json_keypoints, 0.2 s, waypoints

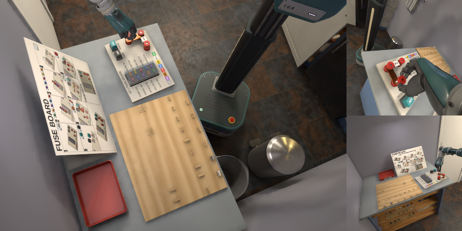R 193 -567 78, -1 3 -100, 21 98 3, 20, tips 16 29 124, 24 65 125, 7 64 125, -10 43 56, -22 42 51. Base. Camera 796 -244 1045, -32 -2 -95, -31 95 8
{"arm": {"points": [193.5, -570.4, 198.0, 188.3, -586.7, 77.5, 196.9, -547.2, 78.6], "thumb": [15.5, 29.0, 124.0], "index": [24.3, 64.6, 125.2], "middle": [6.7, 64.1, 125.1], "ring": [-10.4, 43.0, 55.9], "little": [-22.0, 42.0, 51.1]}, "base": [0.0, 0.0, 0.000]}

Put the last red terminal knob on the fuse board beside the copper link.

{"arm": {"points": [192.7, -569.9, 195.2, 188.0, -578.2, 74.9, 196.7, -554.4, 75.6], "thumb": [16.3, 42.6, 120.5], "index": [23.1, 58.1, 123.6], "middle": [6.4, 57.7, 122.7], "ring": [-10.2, 42.4, 55.8], "little": [-21.7, 42.0, 51.2]}, "base": [0.2, 0.0, 0.000]}
